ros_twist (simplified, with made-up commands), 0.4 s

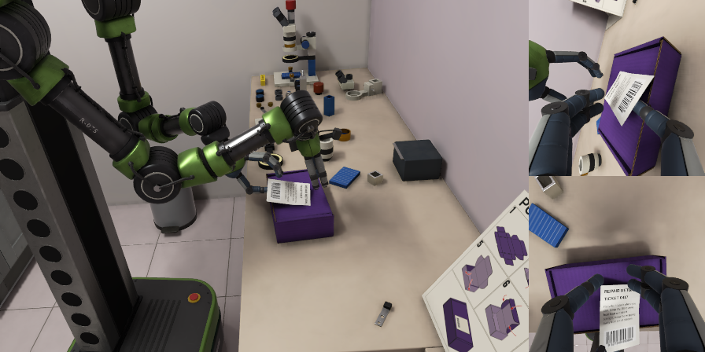R 624 -2 882, 21 2 -98, 19 -98 2, 32, tips 0 -27 146, 12 22 147, -12 22 147. L 506 -6 879, 88 -15 -45, -47 -23 -85, 36, tips 0 27 146, 12 -25 146, -12 -26 147. Base. Camera 627 -928 1482, -13 84 -53, 99 10 -8

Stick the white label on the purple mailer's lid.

right_twist: {linear: {x: 0.000, y: 0.000, z: 0.000}, angular: {x: 0.00, y: 0.00, z: 0.00}}
right_gripper: {position: 0.029}
right_thumb: {thumb_x: 0.000, thumb_y: 0.002, thumb_z: -0.001}
right_index: {index_x: 0.000, index_y: 0.000, index_z: 0.000}
right_middle: {middle_x: 0.000, middle_y: 0.000, middle_z: 0.000}
left_twist: {linear: {x: 0.025, y: 0.011, z: 0.006}, angular: {x: -0.33, y: 0.03, z: 0.12}}
left_gripper: {position: 0.035}
left_thumb: {thumb_x: 0.000, thumb_y: 0.000, thumb_z: 0.000}
left_index: {index_x: 0.000, index_y: 0.000, index_z: 0.000}
left_middle: {middle_x: 0.000, middle_y: 0.000, middle_z: 0.000}
cmd_vel: {linear: {x: 0.000, y: 0.000}, angular: {z: 0.000}}
